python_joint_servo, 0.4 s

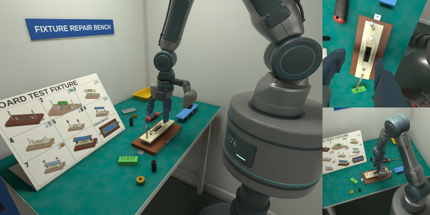R joints 35 33 131 0 16 -72, 358 -228 107, 1 -1 -100, -60 80 -1, 74. Torso joints 258. Base. Camera 589 408 483, -29 -85 -43, -95 32 0
arm.servo_j([0.607, 0.569, 2.287, -0.002, 0.275, -1.253])
arm.gripper.move(0.074)
torso.move(0.258)
base.move(0.000, 0.000, 0.000)

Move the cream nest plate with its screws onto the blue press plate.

arm.servo_j([0.608, 0.724, 2.263, -0.002, 0.145, -1.262])
